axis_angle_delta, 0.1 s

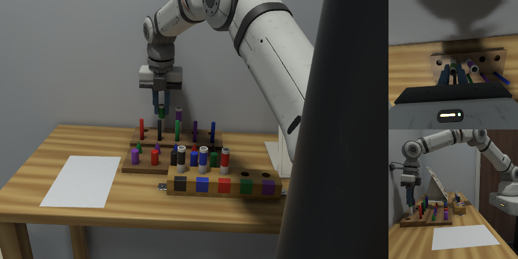R 732 255 92, 11 -1 -99, -6 -100 0, 17. Base. Camera -177 219 463, 90 -6 -43, -4 -100 4

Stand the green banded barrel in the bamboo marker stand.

position: 0.0 0.0 4.1; rotation: 0.42 -0.91 -0.02 0.1; gripper: 0.0
